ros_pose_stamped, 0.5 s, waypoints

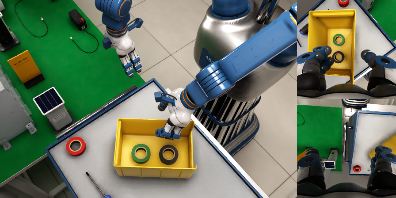R 535 -132 1152, 0 0 -100, 0 100 0, 115, tips 0 -72 116, 15 70 117, -15 70 117. L 558 119 1133, 44 -26 -86, -58 -82 -5, 61, tips 0 43 116, 15 -40 117, -15 -41 117. Camera 810 370 1913, -29 -37 -88, -79 61 0
right_pose: {position: {x: 0.5346, y: -0.1317, z: 1.1519}, orientation: {x: 0.000, y: -1.000, z: 0.000, w: 0.000}}
right_gripper: {position: 0.1146}
right_thumb: {thumb_x: 0.0000, thumb_y: -0.0716, thumb_z: 0.1158}
right_index: {index_x: 0.0152, index_y: 0.0704, index_z: 0.1174}
right_middle: {middle_x: -0.0152, middle_y: 0.0704, middle_z: 0.1174}
left_pose: {position: {x: 0.5581, y: 0.1193, z: 1.1328}, orientation: {x: 0.917, y: -0.298, z: 0.258, w: 0.055}}
left_gripper: {position: 0.0610}
left_thumb: {thumb_x: 0.0000, thumb_y: 0.0429, thumb_z: 0.1160}
left_index: {index_x: 0.0153, index_y: -0.0405, index_z: 0.1173}
left_middle: {middle_x: -0.0150, middle_y: -0.0409, middle_z: 0.1173}

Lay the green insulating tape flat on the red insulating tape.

right_pose: {position: {x: 0.5349, y: -0.1317, z: 1.1517}, orientation: {x: 0.000, y: -1.000, z: 0.000, w: 0.000}}
left_pose: {position: {x: 0.6164, y: 0.1447, z: 1.1236}, orientation: {x: 0.839, y: -0.358, z: 0.403, w: 0.071}}
left_gripper: {position: 0.0618}
left_thumb: {thumb_x: 0.0000, thumb_y: 0.0435, thumb_z: 0.1158}
left_index: {index_x: 0.0155, index_y: -0.0402, index_z: 0.1172}
left_middle: {middle_x: -0.0151, middle_y: -0.0418, middle_z: 0.1166}
